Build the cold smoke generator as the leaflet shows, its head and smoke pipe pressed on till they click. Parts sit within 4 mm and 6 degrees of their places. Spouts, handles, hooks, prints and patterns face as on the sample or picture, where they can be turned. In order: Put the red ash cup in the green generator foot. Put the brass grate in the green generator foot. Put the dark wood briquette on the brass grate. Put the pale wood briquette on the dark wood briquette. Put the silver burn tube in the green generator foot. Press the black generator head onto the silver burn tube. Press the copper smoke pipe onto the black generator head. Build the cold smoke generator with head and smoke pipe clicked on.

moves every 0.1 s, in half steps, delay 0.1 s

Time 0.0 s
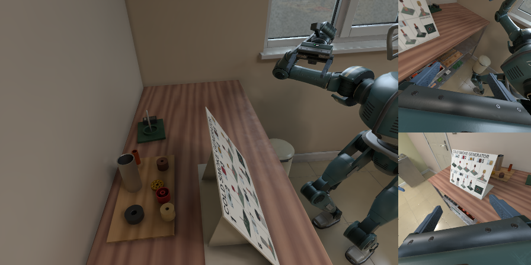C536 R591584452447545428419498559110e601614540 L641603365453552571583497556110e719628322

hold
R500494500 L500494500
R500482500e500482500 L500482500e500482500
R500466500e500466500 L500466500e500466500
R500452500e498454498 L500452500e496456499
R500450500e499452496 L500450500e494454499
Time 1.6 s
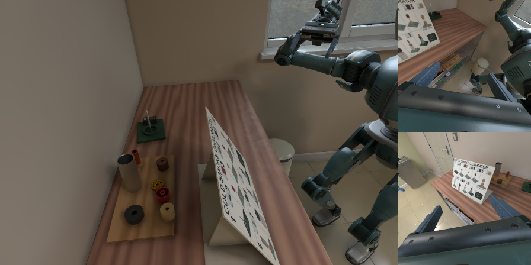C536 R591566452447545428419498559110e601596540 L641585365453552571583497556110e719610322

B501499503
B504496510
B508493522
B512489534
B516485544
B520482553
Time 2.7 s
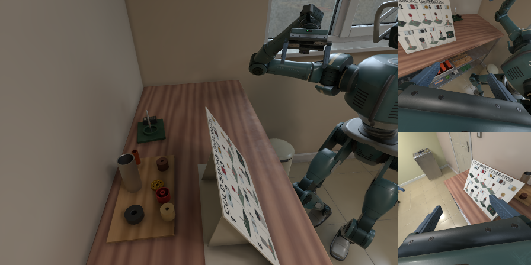C536 R576566420473545415404498529110e553596502 L651585354433552552560497580110e740610340

B529475577
B528476575
B526477570
B524479565
B522481558
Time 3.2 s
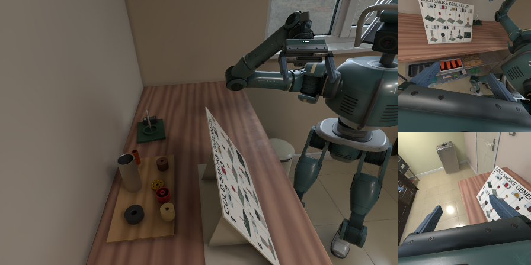C536 R571566390498545411400498501110e527596463 L662585347421552531535497594110e752610358

B518484550
B514487539
B510491528
B506494518
hold
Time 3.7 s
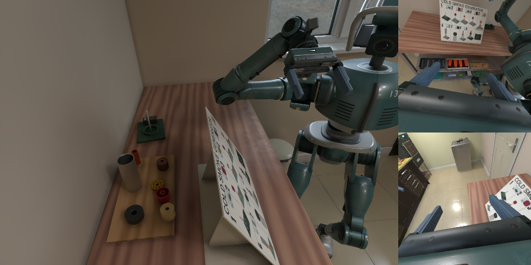C536 R573566372512545412401498485110e518596442 L669585345417552518520497598110e755610368

hold
hold
hold
hold
E490500
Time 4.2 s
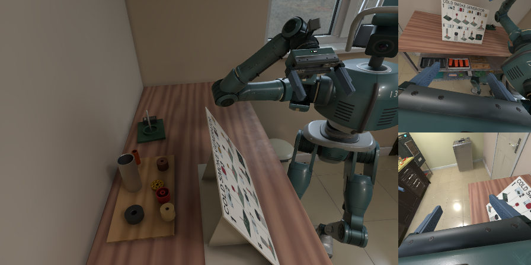C536 R573566373512545411401498485110e518596442 L669585345417552518520497598110e755610369

E466499
E432499
E401498
E380498
E376497
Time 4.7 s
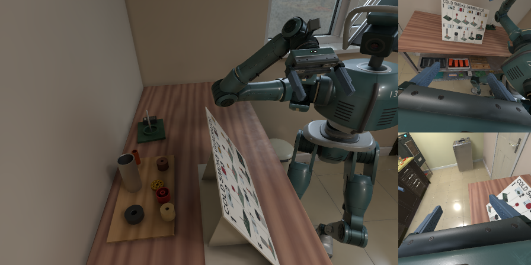C536 R573566372512545412401498485110e518596442 L669585345417552518520497598110e755610369

E389497
E418498
hold
hold
hold
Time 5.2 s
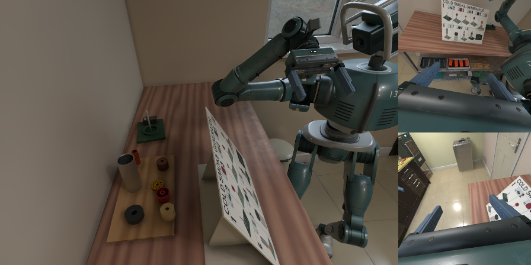C536 R573566372512545412401498485110e518596442 L669585345417552518520497598110e755610369

hold
hold
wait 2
R487492504502500500500
R470484509504502501500
R444472517506504499500
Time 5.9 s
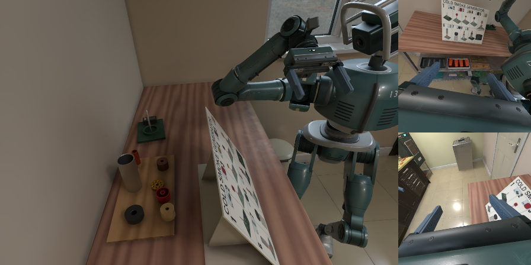C536 R570564373512546412401498486110e518595443 L669585345417552518520497598110e755610369

R421464523508506499500
R408462525510506500500
R404466526512506500500
R400474527512506500500
R398484527512506500500
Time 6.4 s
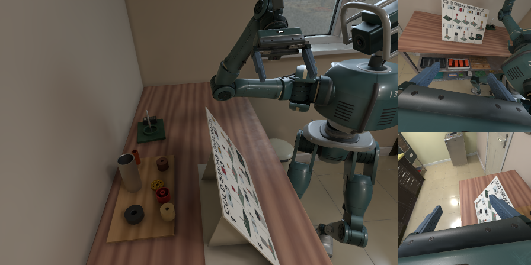C536 R545555380508555417400500491110e517593450 L669585345417552518520497598110e755610369

R396496527512508500500e496492538
R396506527512508500460e496490546
R397518531512508500460e496504536
R400528529512508500462e497512530
R402540526512508502500
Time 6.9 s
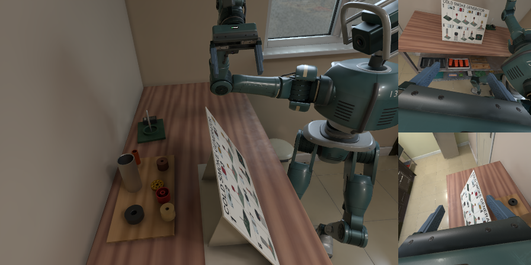C536 R514559389502565424400501498085e516592459 L669585345417552518520497598110e755610369

R408550525510506502500
R413560524510506500500
R417566524510506500500
R423574523508506501500
R428578520508506501500
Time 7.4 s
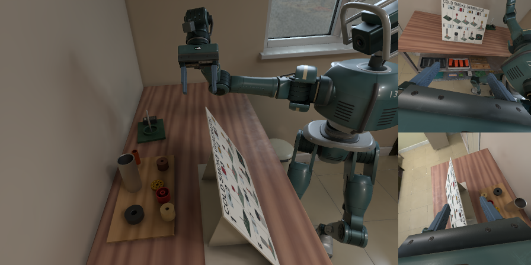C536 R491577395498571430400500503069e515598470 L669585345417552518520497598110e755610368

R432582519508504499500
R438584518508504499500
R440588516508504501500
R443590511506504501500
R447594503506504499500
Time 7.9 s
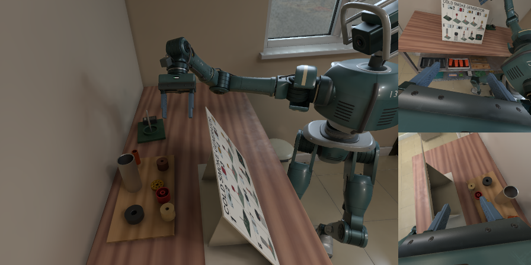C536 R476598399496575434400500506069e517602480 L669585345417552518520497598110e755610368

R452592496506504499500
R459588489
R467582482504502501500
R473574479504502501500
R478568474
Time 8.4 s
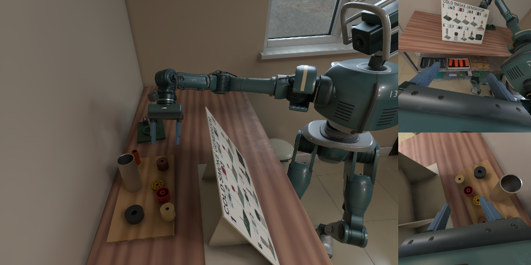C536 R466622395495578438400500508069e517605480 L669585345417552518520497598110e755610368

R481564470502502500500
R485564467
R490562464
R492558462
R493548468
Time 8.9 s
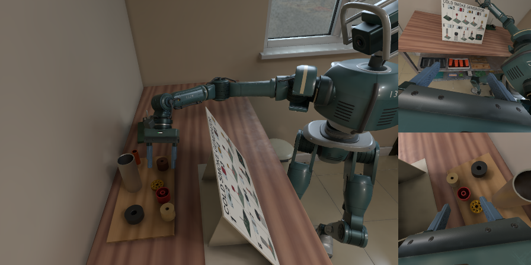C536 R462639386495579439400500509069e516609473 L669585345417552518520497598110e755610368

R496534477
R500516488
R501504496
hold
hold
R502510490
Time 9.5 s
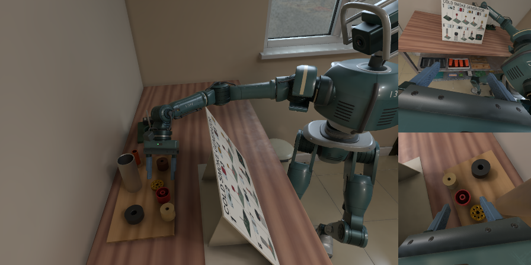C536 R461643383494579438400500509069e515611470 L669585345417552518520497598110e755610368

R503520482
R504534474
R505538470e499508480
R505536472
R499524480500500500460
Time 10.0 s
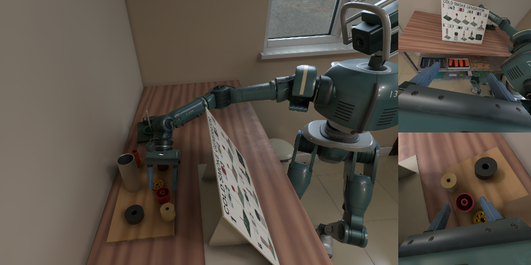C536 R462652375495579439400500509068e515613465 L669585345417552518520497598110e755610369

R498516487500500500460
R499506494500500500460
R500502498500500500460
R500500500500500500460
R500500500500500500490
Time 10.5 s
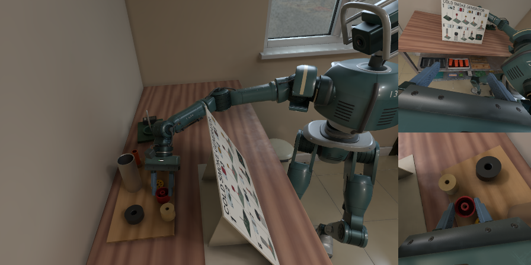C536 R462654374495579439400500509045e515614463 L669585345417552518520497598110e755610369

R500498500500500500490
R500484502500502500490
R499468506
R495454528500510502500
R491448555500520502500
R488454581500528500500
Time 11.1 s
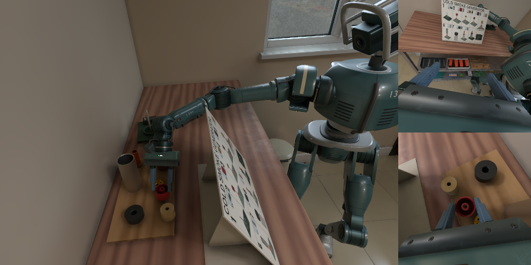C536 R461645380489579439401499517045e515610471 L669585345417552518520497598110e755610369

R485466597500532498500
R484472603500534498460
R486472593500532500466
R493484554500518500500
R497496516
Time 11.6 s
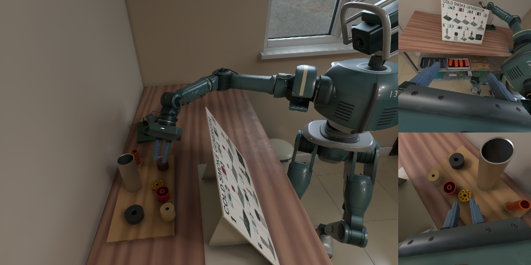C536 R458637404473579444410500543011e520601491 L669585345417552518520497598110e755610369

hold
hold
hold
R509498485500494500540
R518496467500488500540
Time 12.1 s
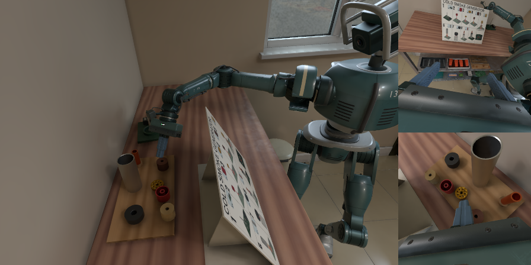C536 R458637402475579444409500541003e520601490 L669585345417552518520497598110e755610369

R524504441500482500540
R528514422500478500540
R519530424500482500540
R507542438500490500539
R497540457
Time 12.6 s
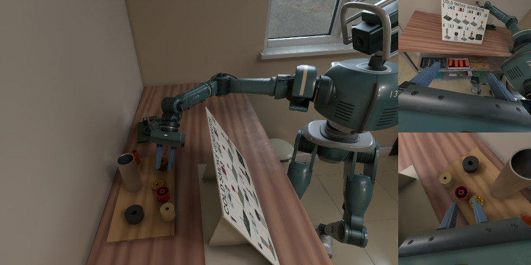C536 R463641386483579441404500528043e516608477 L669585345417552518520497598110e755610369

R495532471
R496518485
hold
hold
R500500502
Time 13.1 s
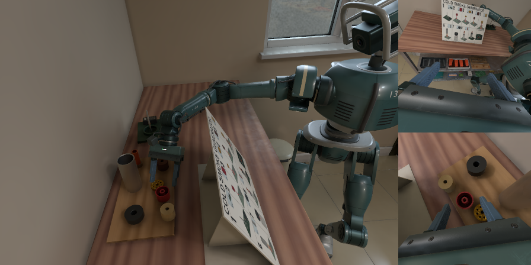C536 R463647381484579441404500527069e516610474 L669585345417552518520497598110e755610369

R500502500
R499506496
R497514491
R496522485
R497524481
R497522483
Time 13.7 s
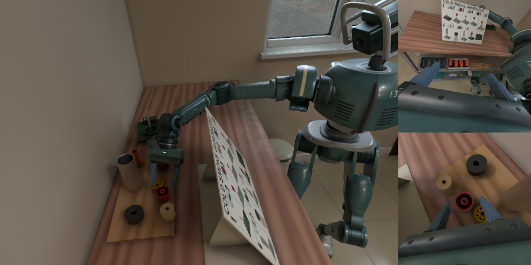C536 R462651378484579441404500527069e516612471 L669585345417552518520497598110e755610369

R496516489500500500460
R497510493500500500460
R499506496500500500460
R500502498500500500460
R500500500500500500460
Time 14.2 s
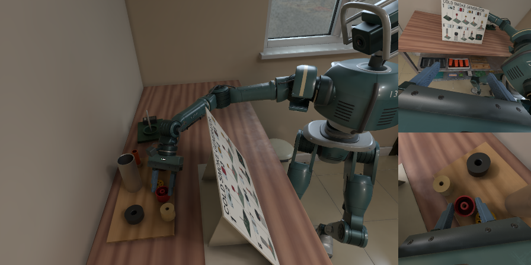C536 R461654376484579441404500527046e516614468 L669585345417552518520497598110e755610369

R500500500500500500490
R500498500500500500490
R500484500500500500490
R500464502
R497436518500506500500
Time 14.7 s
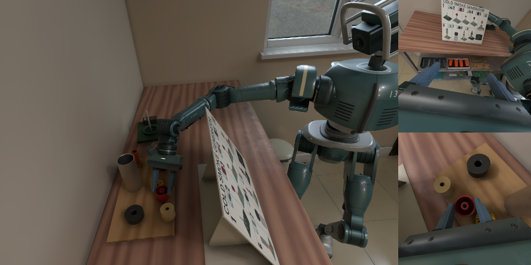C536 R461650376484579441404500527045e516613468 L669585345417552518520497598110e755610369

R494420537500514500500
R489428567500524500500
R487448589500532500500
R485464601500536500500
R484472603500536500500
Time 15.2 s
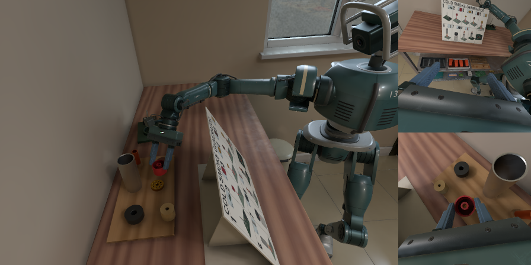C536 R458634395470579446413500549045e518604485 L669585345417552518520497598110e755610369

R484478603502536500500
R484476603500536500500
R486476603500536500500e534470563
R486476603500536500500
R486476605500536500500
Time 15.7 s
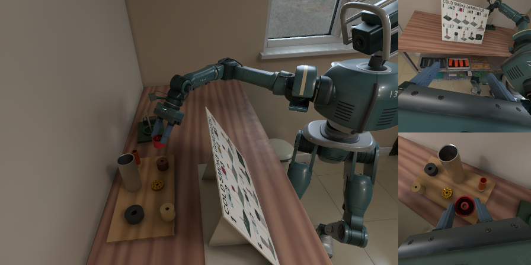C536 R454627426452579461437501578045e527594503 L669585345417552518520497598110e755611368

R486476605502538500500
R486476605502538498500
R486476605500536498500e536482539
R488476605500536500500e533486534
R488476605502538500500
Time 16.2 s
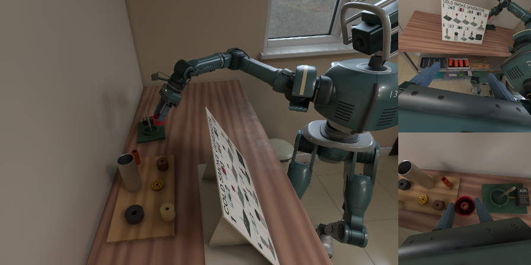C536 R450621456442579480468500595045e537588514 L669585345417552518520497598110e755610368

R488476604502536500500
R490478596500534500500
R493484574500526500500
R494488548500516500500
R496494522502508500500
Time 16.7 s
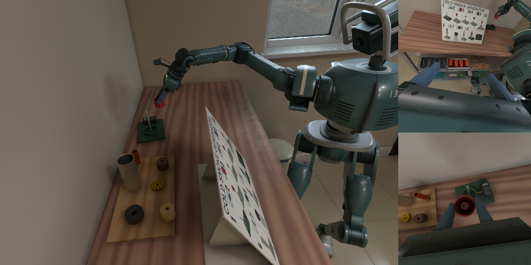C536 R448617475440579494491501600045e543584519 L669585345417552518520497598110e755610369

hold
hold
R486502498
R468506497
R452510496498500502500
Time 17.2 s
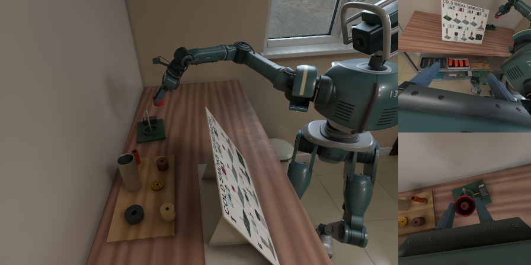C536 R445617475439579495492500600045e541584517 L669585345417552518520497598110e755610369

R444512496
R446514497
R454514496
R472516497
R490522500
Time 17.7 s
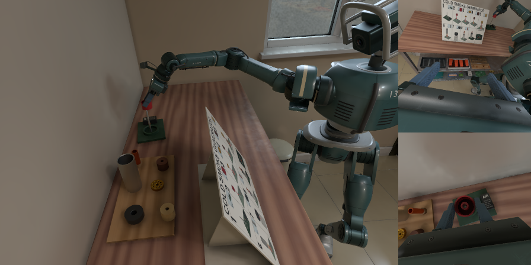C536 R432621474439579495492501600045e533588509 L669585345417552518520497598110e755610369

R498526502e501512504
R500530500
R500550498
R502568500
R502578500
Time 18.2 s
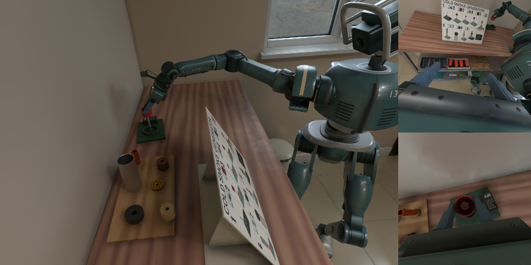C536 R432633474439579495492501600045e533590510 L669585345417552518520497598110e755610369

R500580502
R500576500
R502566500
R502544500
R502524500
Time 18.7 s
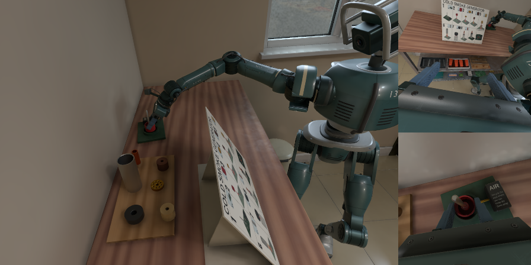C536 R432652474439579495492501600045e532592509 L669585345417552518520497598110e755610369

hold
R500502500
hold
hold
R500502502500500500524
hold
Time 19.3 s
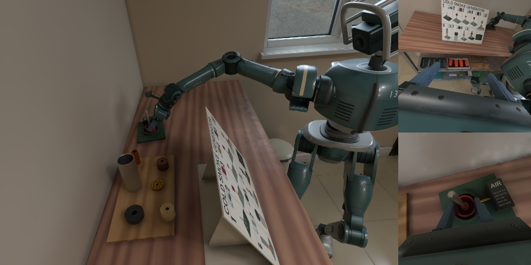C536 R432653474439579494492501600048e531592509 L669585345417552518520497598110e755610369

R500500500
hold
hold
hold
R504492501
R514480500
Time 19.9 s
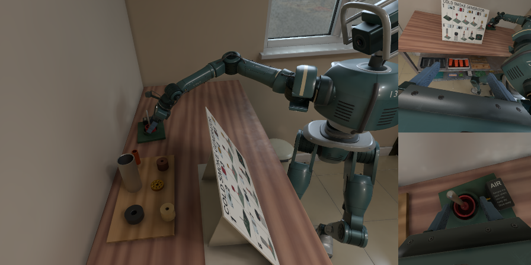C536 R432652474439579494492501600069e532592509 L669585345417552518520497598110e755610369

R532464493502496500500e522488524
R549446476502490498500e529484529
R554446448500482498500
R546464419501474496500
R536482399501468496500
